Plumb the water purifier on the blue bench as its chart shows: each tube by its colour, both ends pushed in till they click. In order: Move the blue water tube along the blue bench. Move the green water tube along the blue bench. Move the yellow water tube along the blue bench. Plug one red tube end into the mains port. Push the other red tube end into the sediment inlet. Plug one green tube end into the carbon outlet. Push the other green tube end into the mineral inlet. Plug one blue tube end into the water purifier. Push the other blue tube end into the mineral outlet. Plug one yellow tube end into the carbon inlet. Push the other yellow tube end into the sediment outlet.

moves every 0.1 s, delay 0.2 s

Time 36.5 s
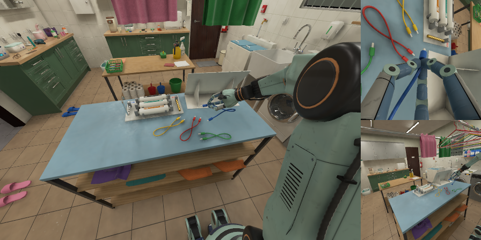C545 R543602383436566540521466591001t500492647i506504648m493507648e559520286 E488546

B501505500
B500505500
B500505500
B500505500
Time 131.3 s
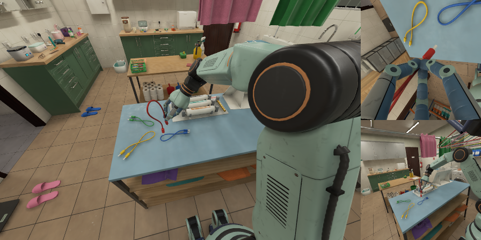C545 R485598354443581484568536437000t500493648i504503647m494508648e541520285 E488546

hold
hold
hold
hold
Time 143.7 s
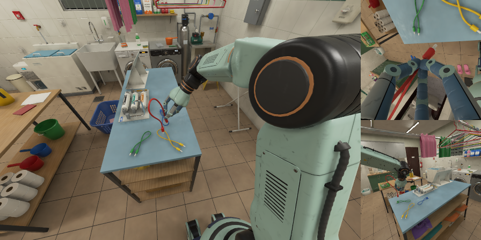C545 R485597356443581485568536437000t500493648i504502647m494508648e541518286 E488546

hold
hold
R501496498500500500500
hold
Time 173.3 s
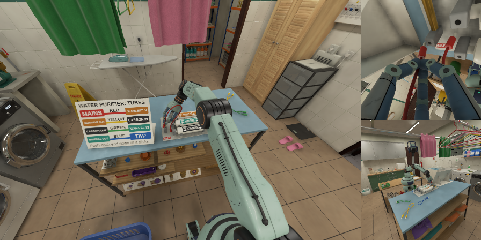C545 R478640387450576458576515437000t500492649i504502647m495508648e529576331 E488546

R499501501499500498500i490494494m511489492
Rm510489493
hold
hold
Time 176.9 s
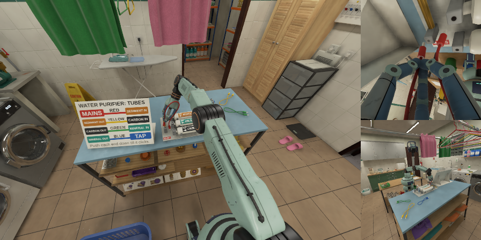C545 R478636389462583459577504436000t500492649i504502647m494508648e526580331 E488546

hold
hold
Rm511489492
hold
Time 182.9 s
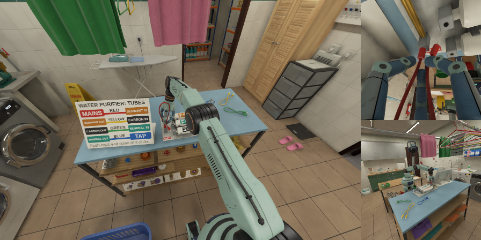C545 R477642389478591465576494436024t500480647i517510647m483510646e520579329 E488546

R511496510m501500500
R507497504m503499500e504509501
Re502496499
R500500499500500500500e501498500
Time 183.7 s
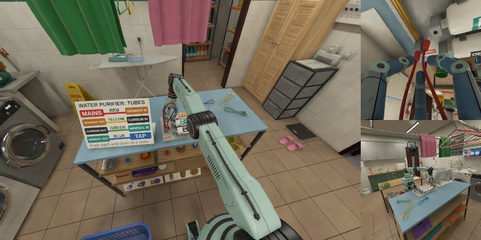C545 R481639393478591466576494436026t500479647i518511647m481510646e522589332 E488546

hold
hold
hold
hold
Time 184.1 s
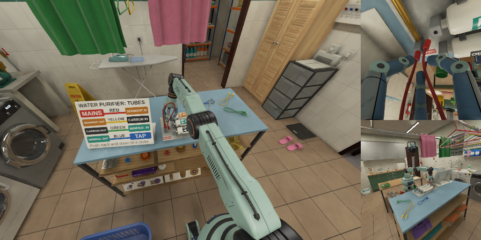C545 R481640393478591466576494436026t500479647i518511647m482510646e522590332 E488546

hold
hold
hold
hold
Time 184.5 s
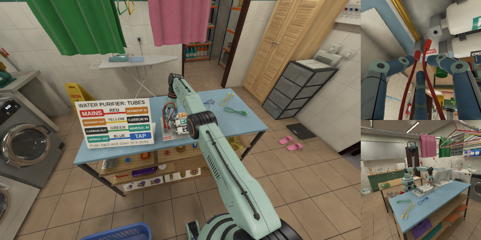C545 R481640393478591466576494436026t500479647i518511647m482510646e522590332 E488546

R498499509505502502500
R496499517509504504500
R496498520511505505500
R495500521512505505500
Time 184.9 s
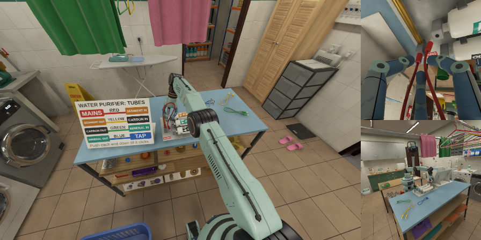C545 R480639396474592472574501433026t500479647i518511647m482510646e523583331 E488546

R495499521512505505500
R495499519511505505500
R497499512508503503500
R500499505
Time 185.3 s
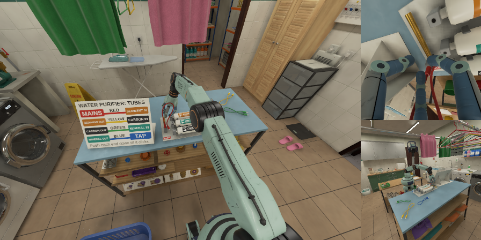C545 R478639405466593489569517430026t500479647i518511647m482510646e525574329 E488546

hold
hold
hold
hold
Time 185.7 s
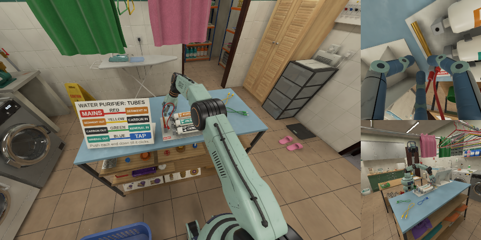C546 R478639407465593493568520430026t500479647i518511647m482510646e525572329 E488546

hold
hold
hold
hold
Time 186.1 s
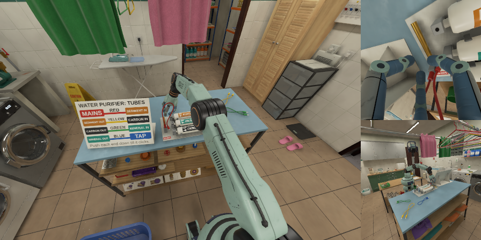C545 R478639407465593493568520430026t500479647i518511647m482510646e525572329 E488546

hold
hold
hold
hold
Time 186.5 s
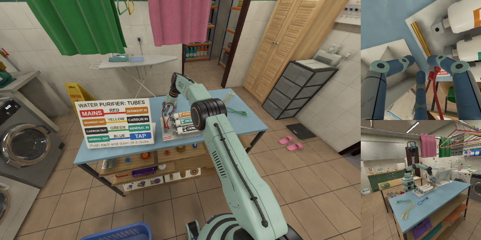C545 R478639407465593493568520430026t500479647i518511647m482510646e525572329 E488546

hold
hold
R518501505499500508500
R535501509498500515500
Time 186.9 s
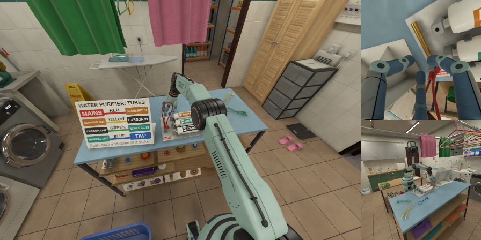C545 R478639407465593493568520430026t500479647i518511647m482510646e525572329 E488546

R536501505494500516500
R526502497491498514500
R520503492489496513500
R518502490491493513500
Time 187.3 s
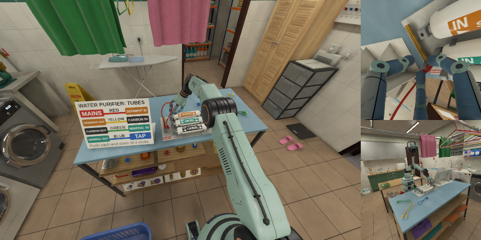C546 R490640408446583485564529429026t500479647i518511647m482510646e536574332 E488546

R512501493507481513500
R504500497524467513500
R499500499532461514500
R499501500533460514500
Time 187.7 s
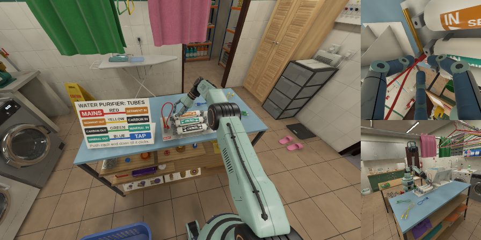C546 R495639405438574476575547453026t500479647i518511647m482510646e542581335 E488546

R501500501533460514500
R500500500533459513500
R500501499533460513500
R500500500534460514500
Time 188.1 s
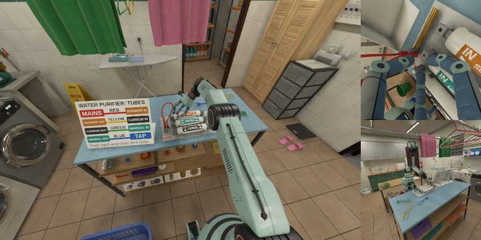C546 R495640405438574475568567530026t500479647i518511647m482510646e542582335 E488546

R500500500534459514500
R500500500533459514500
R500500500533460514500
R500500500533460514500
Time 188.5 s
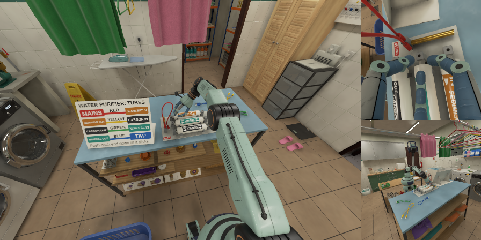C545 R495640405438574475518545588026t500479647i518511647m482510646e542582335 E488546

R500500500533460514500
R500501500534460514500
R500499500534460514500
R500499499533460513500
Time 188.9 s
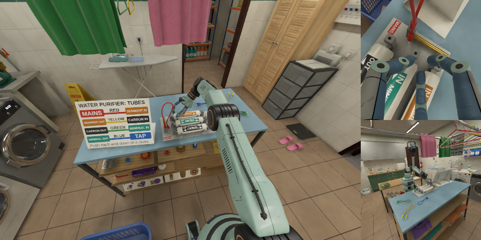C546 R495640405438574475457494590026t500479647i518511647m482510646e542581335 E488546

R500501500533460513500
R500500500533460514500
R500500500533460514500
R499501498531462514500
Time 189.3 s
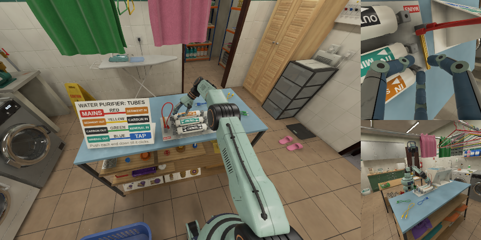C546 R495640405438574475423447536026t500479647i518511647m482510646e542581335 E488546

R492506491519471513500
R486510484506482510500
R489508488500492506500
hold
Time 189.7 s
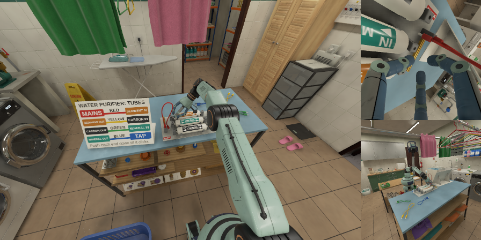C546 R492642401436570469430430484026t500479647i518511647m482510646e541583335 E488546

hold
R501500500499500500500
R500500500
hold
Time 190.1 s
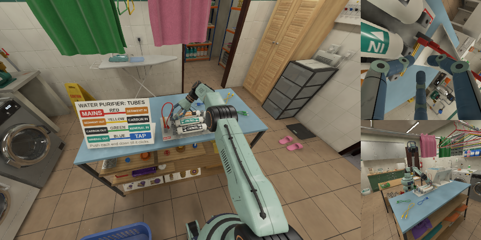C545 R491643400435569467432428483026t500479647i518511647m482510646e540585335 E488546

R499500499501500500500
R495505492504500501500
R491510483507500503500
R489512478508500503500
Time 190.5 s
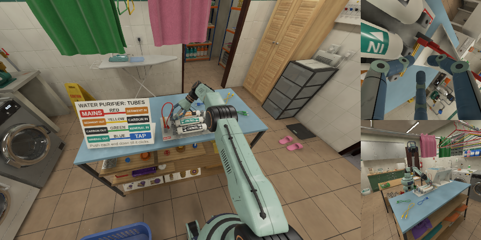C546 R490644399435569469433428482026t500479647i518511647m482510646e540580334 E488546

R489512479508500502500
R488509485506500501500
R489504491
R491502495
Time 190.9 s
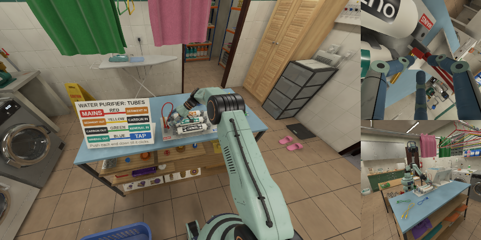C545 R485649391432569477436428474026t500479647i518511647m482510646e538565330 E488546

R492501497
R495500498
R498500499
hold
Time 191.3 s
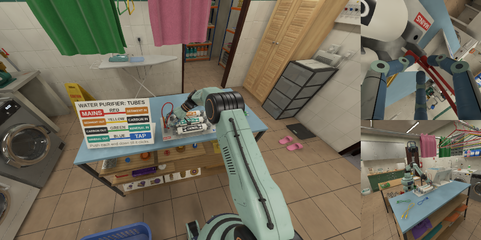C545 R481649389432569477436428474026t500479647i518511647m482510646e536564329 E488546

hold
R499499500503500493500t500505500i496497500m504498500
R498498500506500486500
R497497499507500484500t500505500i496497500m504498500
R498497499506500484500t500505500i495497500m504498500
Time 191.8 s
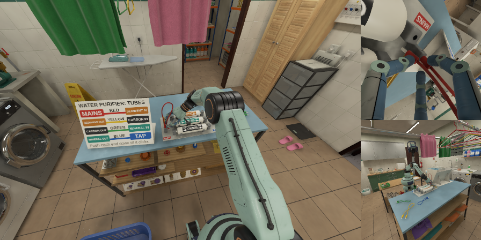C546 R481649389437574479431433472022t500481647i516510647m483510647e534561326 E488546

R498498499506500483500t500505500i495497500m504498500
R498498500506501484500t500505500i495497500m504497500
R498499500504501490500t500505500i495497500m504497500
R499499500t500505500i495497500m504497500
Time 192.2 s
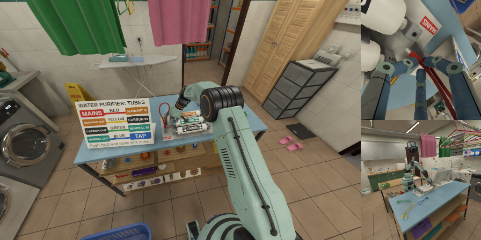C546 R481649389457589487417455467010t500488647i511506647m488507647e528554322 E488546

Rt500505500i495497500m505497500
Rt500505500i494497499m506497500
Rt500506500i493496499m507497499
Rt500507499i492496498m508496498
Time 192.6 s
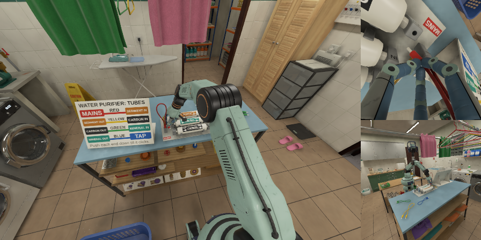C546 R480648389462592489414460467002t500493647i508504648m490505648e527554321 E488546

R502496500m509495498
R503491501t500507497i490495495m509495496
R504487502t500511494i484491491m515492491
R505485502t500512494i483491490m515491491
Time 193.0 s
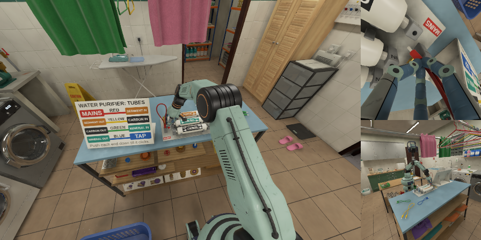C546 R481647389462592489414460467000t500495649i508504650m492505650e528553321 E488546

R506480502m514492491
R507478503t500512494i483491490m515491491
R505486502t500513493i482490489m516491490
Ri481489488m517490489
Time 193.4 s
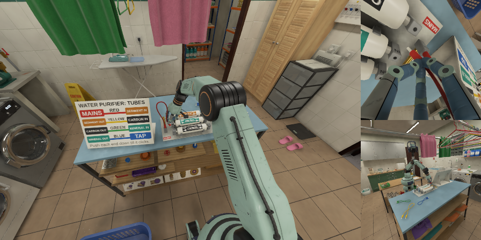C546 R484640390462592489414461467000t500495648i507504650m492504649e530550319 E488546

R500500500t500514492i480489487m518489488
Rt500515492i479488486m519489487
Rt500516491i478488485m521488486
Ri477487484m521488485
